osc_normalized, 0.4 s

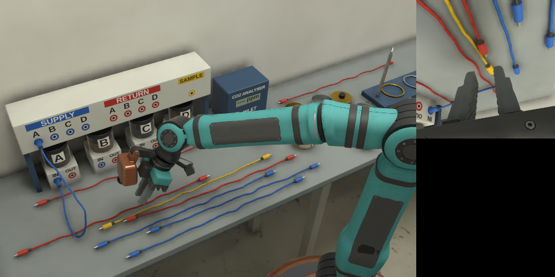R 374 497 94, 0 50 -86, -100 1 0, 21. Camera -466 633 1056, 69 -27 -67, -36 -93 1

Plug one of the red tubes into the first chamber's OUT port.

[0.004, -0.019, -0.053, 0.000, 0.000, 0.042, 0.62]
